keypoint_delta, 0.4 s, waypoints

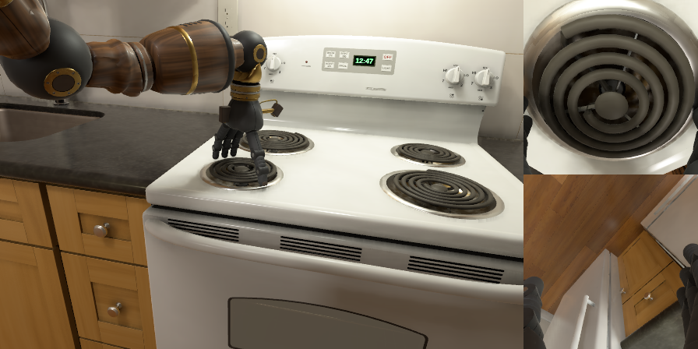R 504 93 144, 0 100 0, -53 0 85, 126, tips 0 -75 145, 23 74 147, 0 74 147, -23 74 147. L -34 272 708, -3 100 1, 53 3 -85, 126, tips 0 86 138, 23 -83 141, 0 -83 141, -23 -83 141. Camera 294, 1 38 93, 100 -3 0

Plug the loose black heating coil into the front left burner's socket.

R500500500 L500502500500501500500499500t500504497i500498498m500497498r500496497
